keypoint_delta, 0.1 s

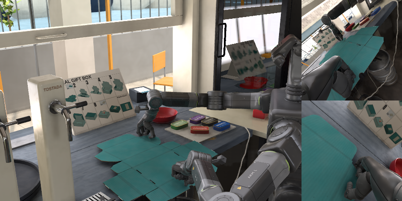R -30 719 1589, 21 95 -22, -66 30 69, 25, tips 17 20 106, 16 75 108, 6 44 75, -10 40 66, -21 39 59. L 122 734 1203, -6 98 20, 31 21 -93, 0, tips 21 -44 80, 17 -46 124, 6 -43 75, -10 -40 66, -22 -39 60. Base. Camera 729, -1 31 95, 100 2 0

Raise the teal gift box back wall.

R503501496498500502504498496t502500500i500500500m500500500r500500500l500500500 L500501500t501500500i500499501m500500500r500500499l500500500 B500500500
